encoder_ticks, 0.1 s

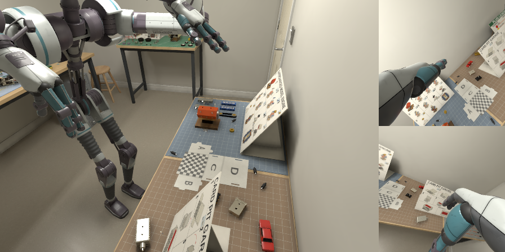R joints 21 108 7 122 87 -58 40, 582 -434 425, 0 0 -100, 100 0 0, 119, tips 21 -14 152, 30 130 154, 6 130 155. L joints 101 34 -56 116 59 -109 66, 660 59 458, 0 0 -100, -100 0 0, 37, tips 81 -123 94, 37 -172 127, 6 -188 128. Torso joints 510. Base. Camera 1094 -633 702, -45 68 -58, 85 53 -4
2285,3277,2127,3440,3043,1392,2500,119,21,-14,152,30,130,154,6,130,155,3194,2437,1410,3373,2716,812,2800,37,81,-123,94,37,-172,127,6,-188,128,510,0,0,2048

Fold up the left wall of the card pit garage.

2285,3277,2127,3439,3043,1392,2500,119,21,-14,152,30,130,154,6,130,155,3194,2437,1410,3373,2716,812,2800,8,71,-104,107,26,-118,154,5,-124,149,510,0,0,2048
